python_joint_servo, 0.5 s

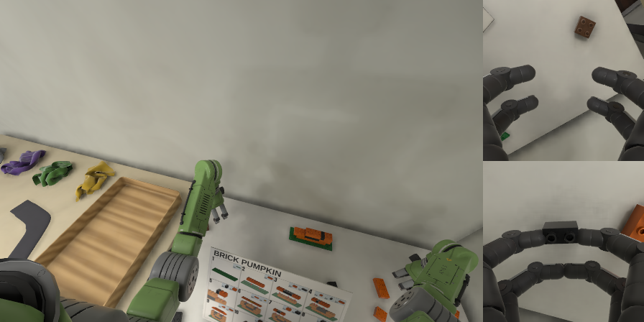R joints 50 25 20 36 151 96 -6, 410 -594 773, 0 -1 -100, -29 96 -1, 26, tips 18 -23 130, 18 19 130, -18 7 124, -18 -7 124. L joints -2 4 41 62 128 137 -10, 540 177 901, 0 0 -100, 77 64 0, 55, tips 18 35 135, 18 -36 135, -18 -35 135, -18 35 135. Torso joints 771. Base. Camera 116 7 1622, 72 10 -69, 13 -99 0
right.servo_j([0.875, 0.435, 0.346, 0.633, 2.630, 1.681, -0.107])
right.gripper.move(0.026)
right.move_thumb(0.018, -0.023, 0.130)
right.move_index(0.018, 0.019, 0.130)
right.move_middle(-0.018, 0.007, 0.124)
right.move_ring(-0.018, -0.007, 0.124)
left.servo_j([-0.039, 0.075, 0.712, 1.088, 2.234, 2.397, -0.171])
left.gripper.move(0.055)
left.move_thumb(0.018, 0.035, 0.135)
left.move_index(0.018, -0.036, 0.135)
left.move_middle(-0.018, -0.035, 0.135)
left.move_ring(-0.018, 0.035, 0.135)
torso.move(0.771)
base.move(0.000, 0.000, 0.000)

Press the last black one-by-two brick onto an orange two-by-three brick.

right.servo_j([0.607, 0.092, 0.637, 0.883, 2.497, 1.960, -0.336])
right.gripper.move(0.010)
right.move_thumb(0.018, -0.010, 0.125)
right.move_index(0.018, 0.000, 0.121)
right.move_middle(-0.018, 0.000, 0.123)
right.move_ring(-0.018, 0.000, 0.123)
left.servo_j([-0.040, 0.075, 0.712, 1.089, 2.234, 2.398, -0.170])
left.move_thumb(0.018, 0.035, 0.134)
left.move_index(0.018, -0.036, 0.136)
